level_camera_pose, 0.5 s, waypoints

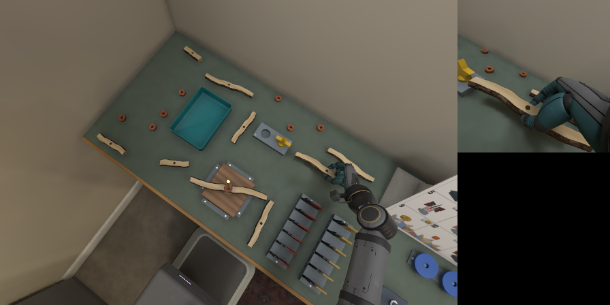R 320 665 93, -36 91 23, 54 0 84, 9, tips 13 24 104, 13 54 105, 6 37 54. Base. Camera 729, 0 97 23, 100 0 0
R580666273464591523554500584009t500500500i500500500m500500500 B500500500

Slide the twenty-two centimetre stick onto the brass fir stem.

R556643283462591519544500590000t501511497i502489497m500500499
